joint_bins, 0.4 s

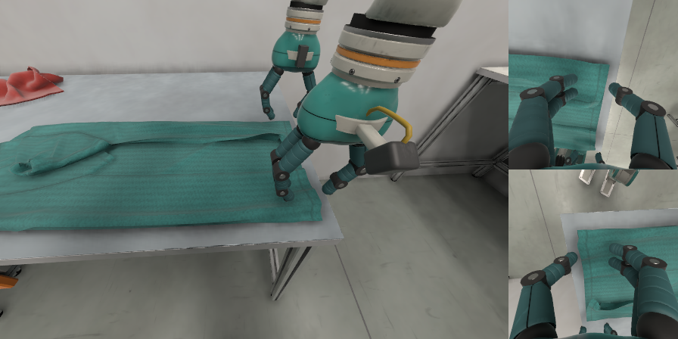R joints 76 27 -73 102 75 -85 -31, 354 30 205, -5 7 -100, -49 87 9, 46, tips 0 -32 146, 12 31 147, -12 31 146. L joints 77 32 -65 63 -104 90 -15, 550 134 207, -5 6 -100, 49 -87 -7, 46, tips 0 32 146, 12 -31 147, -12 -31 146. Torso joints 485. Base. Head 26 46. Camera 181 35 398, 63 30 -72, 43 -90 0

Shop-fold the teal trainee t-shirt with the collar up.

126 128 126 128 126 130 127 94 128 128 128 128 128 128 128 128 128 127 126 127 126 127 126 128 93 128 128 128 128 128 128 128 128 128 128 128 128 128 128 128
